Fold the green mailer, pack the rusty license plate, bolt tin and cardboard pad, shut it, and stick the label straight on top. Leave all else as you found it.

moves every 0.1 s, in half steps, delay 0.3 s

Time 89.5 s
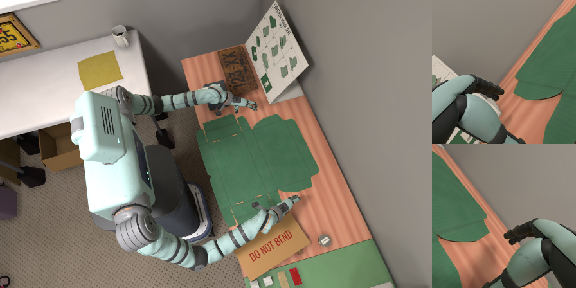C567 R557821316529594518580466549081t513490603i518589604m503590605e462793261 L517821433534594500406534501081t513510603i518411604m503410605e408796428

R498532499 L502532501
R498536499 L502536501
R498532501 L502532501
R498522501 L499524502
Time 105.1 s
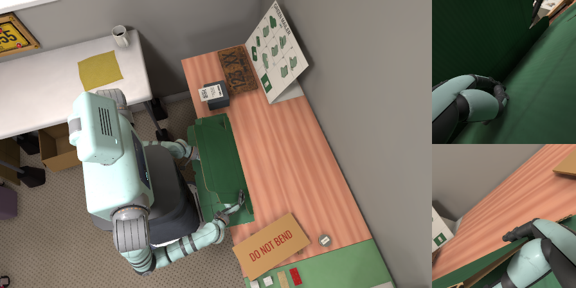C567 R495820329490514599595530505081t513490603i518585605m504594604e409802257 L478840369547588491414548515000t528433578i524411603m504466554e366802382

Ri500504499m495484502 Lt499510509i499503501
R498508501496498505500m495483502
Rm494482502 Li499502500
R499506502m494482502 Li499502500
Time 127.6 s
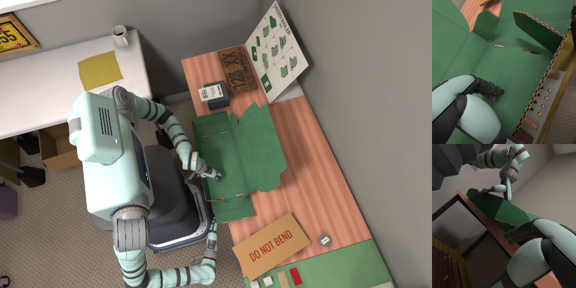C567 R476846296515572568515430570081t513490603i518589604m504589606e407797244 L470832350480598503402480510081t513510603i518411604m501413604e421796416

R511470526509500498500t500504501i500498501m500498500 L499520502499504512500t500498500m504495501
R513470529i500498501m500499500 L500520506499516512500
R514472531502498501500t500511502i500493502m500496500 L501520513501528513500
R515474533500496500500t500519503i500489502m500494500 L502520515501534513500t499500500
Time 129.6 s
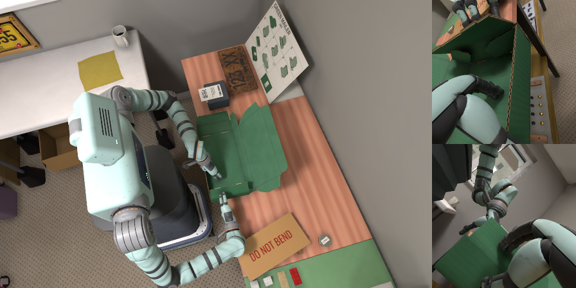C567 R487821322485565574486424564048t513508605i518568605m504569605e437797245 L472831355486598512420481557081t513507603i518411604m503407605e426787430

R498508516471502494500i500494500m499503501 Lm502511504
R499504510480502496500
Lm502512504
R501504504496500499500 Lm502513504
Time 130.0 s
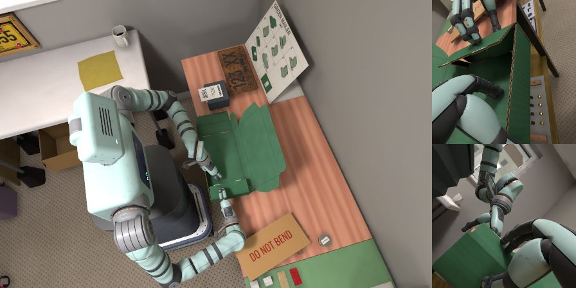C567 R487823326485571569485430570049t513509605i518573605m504569605e438797246 L472831355485598512420481557081t513507603i518411604m504407604e426787430

hold
Lm502514504
Rm500500501
Rm500499501 Lm503515504
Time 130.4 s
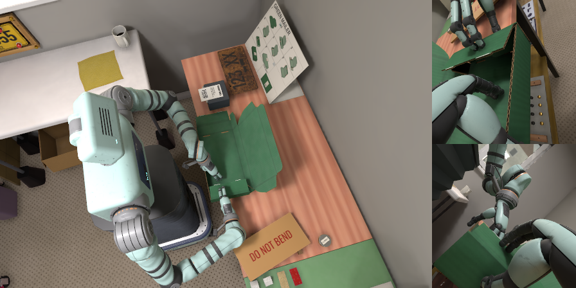C567 R487823327487577563484436575048t513509605i518570605m503571605e439796245 L472831355485598512420481557081t513506603i518411604m503407604e426787430

Ri500499500
Lm503516504
Rm500498501 Lm502516503
Lt498498501m502517503
hold
Rm500497501 Lm502517503
Lm502518503
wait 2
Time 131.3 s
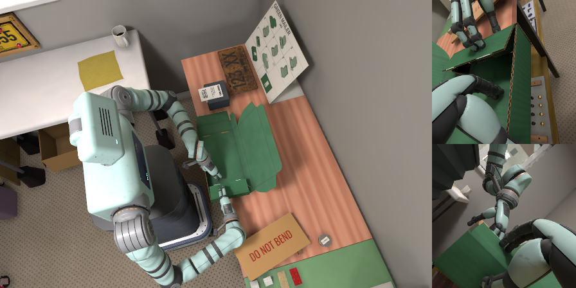C567 R487823327487577563484436575048t513509605i518569605m504571605e439796245 L472831355486598512420482557081t513508603i518411604m503408605e426787430

Rm500497500 L491514504505494512500m502519502e510498493
L491506504505478512500t498497500
Rm500496500 L491494502505468512500m502518502
Rm499496500 L492482500504466509500t500502501
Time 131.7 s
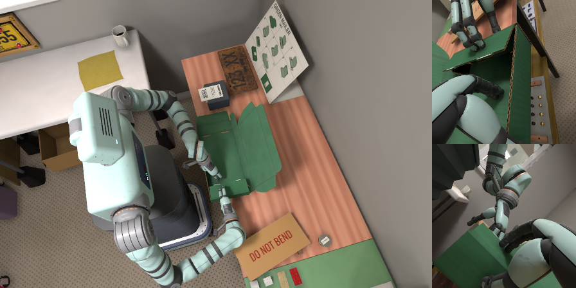C567 R487823327487577563484436575048t513509605i518569605m504570606e439796245 L472831355485598511419481556081t513508603i518411604m503408605e426787430

L497456497501464504500t501504500m499495500
L502428494501464502500t501504500m498487499
R498502501m499496500 L516416509501474498500t501503499m498486498
L534420528498488493500m499490498
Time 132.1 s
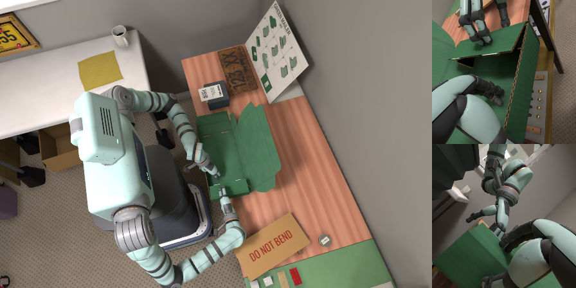C567 R487823327487577562484436575048t513509605i518569605m504570605e439796245 L470828355478597508410477536075t512507604i518411604m506426607e426790425

L548426545497498489500
L555428557497502487500t500501500
L556428558497502487500
L556428558497500487500
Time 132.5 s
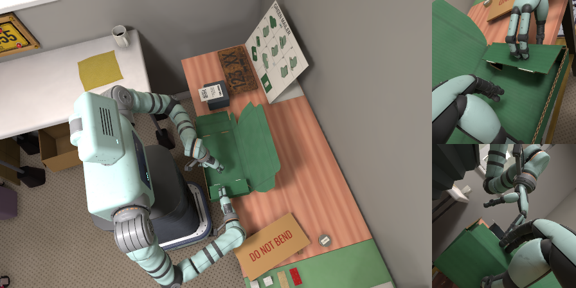C567 R487823327487577562484436575048t513509605i518569605m503570606e439796245 L476812358480598504404480521081t513510603i518411604m504412605e431786427

L556428558498500485500
L557428556498500485500
L557428556497500487500
L557428556497502487500
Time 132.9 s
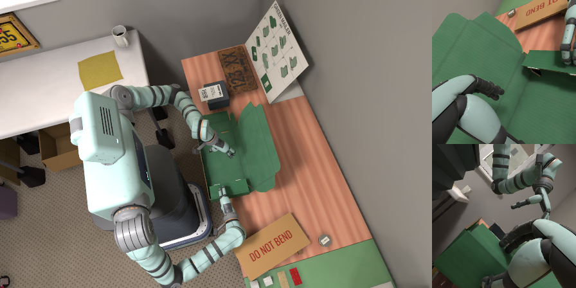C567 R487823327487577562484436575047t513509605i518569605m503569605e439796245 L489796371491600502403491522081t513511603i518411604m504410605e435776435

L559434554497502487500
L565440550497500487500e513478506
L573450542497500489500
L584462532
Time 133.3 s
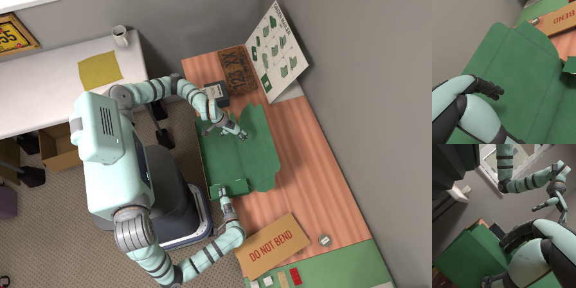C567 R487823327487577562484436575047t513509605i518569605m503569605e439796245 L503780383501600499403501524081t513511603i518411604m504410605e438768441

L592474526
Rm500497500 L596484521
L571518514
L531562507
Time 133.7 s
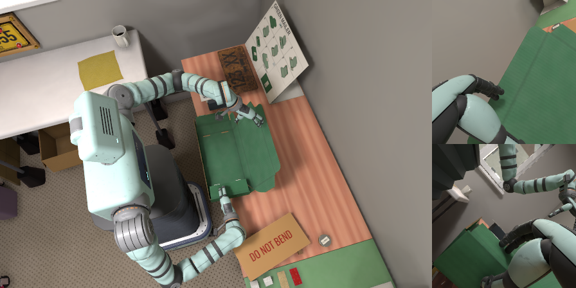C567 R487823327487577562484436575047t513509605i518569605m503569605e439796245 L520771392506600498403507524081t513511603i518411604m504410605e445761438

Rm500496499 L488564499
L452534493
L431502487
L421482484e469516522
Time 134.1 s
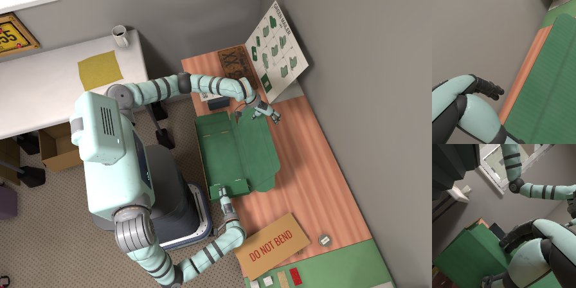C567 R487824327487577562484436575047t513509605i518569605m503570605e439796245 L533776394506600498403506524081t513511603i518411604m504410605e448762434

L418476483e471510523
L416476482e472504525
Rm500497500 L419480483
L421486484
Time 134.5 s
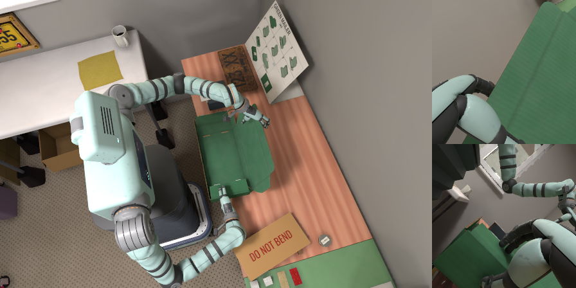C567 R487824327487577562484437576047t513509605i518569605m503569605e438796245 L520778392508600498403508523081t513511603i518411604m504410605e441767438

L425490485
L430494484
L449496490
L476496495
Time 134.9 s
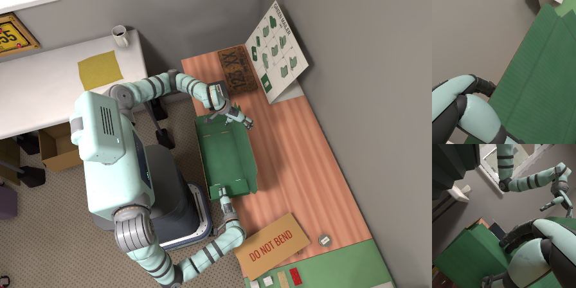C567 R487824327487577562484437576047t513509605i518569605m503569605e439796245 L503774388508600498403508523081t513511603i518411604m504410605e434768444

hold
Rm501497501
hold
hold
